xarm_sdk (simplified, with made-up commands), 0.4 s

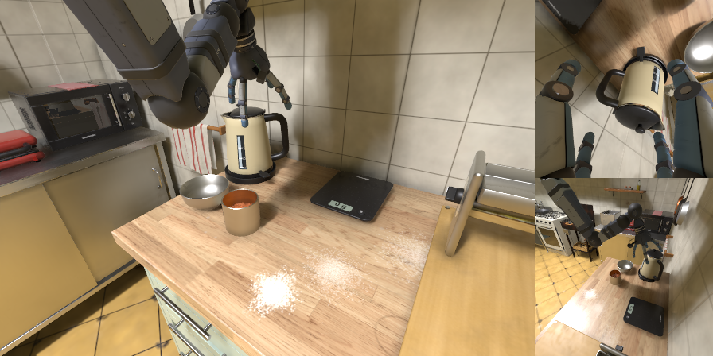R 452 138 264, 38 12 -92, -20 98 4, 150, tips 0 -86 147, 86 0 147, 0 86 147, -86 0 147. Base. Camera -92 -320 410, 68 56 -48, 61 -79 -6
arm.set_servo_cartesian([452.3, 138.3, 264.2, 177.2, 23.5, -169.5])
arm.set_gripper_position(850)
arm.move_thumb(0.0, -85.8, 146.7)
arm.move_index(86.4, 0.2, 146.8)
arm.move_middle(0.4, 86.0, 146.6)
arm.move_ring(-85.7, 0.2, 146.6)
base.move(0.0, 0.0, 0.0)

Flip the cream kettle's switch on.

arm.set_servo_cartesian([439.4, 113.2, 259.5, 178.9, 28.5, -167.4])
arm.move_thumb(0.0, -85.7, 146.8)
arm.move_index(86.3, 0.2, 146.9)
arm.move_middle(0.4, 85.1, 146.8)
arm.move_ring(-85.6, 0.2, 146.6)
base.move(-0.1, 0.0, 0.0)
